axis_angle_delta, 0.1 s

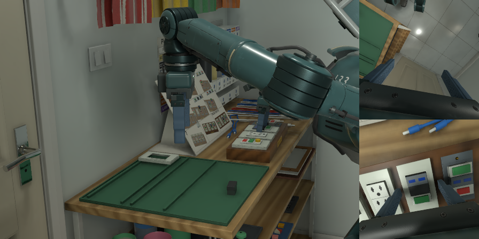R 238 -669 883, 14 -4 -99, -27 -96 0, 84. L 462 207 1122, 0 0 -100, 0 100 0, 110. Base. Camera 373 1166 1396, 9 -96 -26, -100 -9 -3

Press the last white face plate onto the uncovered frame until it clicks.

right position: 0.9 1.0 2.6; rotation: -0.61 0.79 -0.03 0.5
left position: 0.0 0.0 0.0
base: 0.0 0.0 0.0
